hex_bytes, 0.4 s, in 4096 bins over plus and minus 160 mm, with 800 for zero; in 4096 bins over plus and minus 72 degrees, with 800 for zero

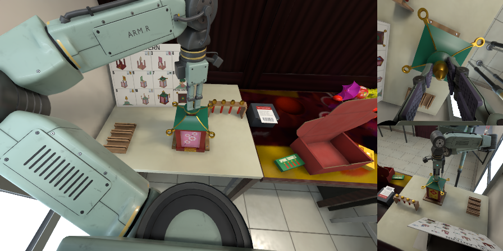R 11 308 356, 0 100 0, 33 0 -94, 25. Base. Camera 547, 0 78 63, 100 0 0

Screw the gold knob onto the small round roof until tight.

80380280E808800D34E9A800800800
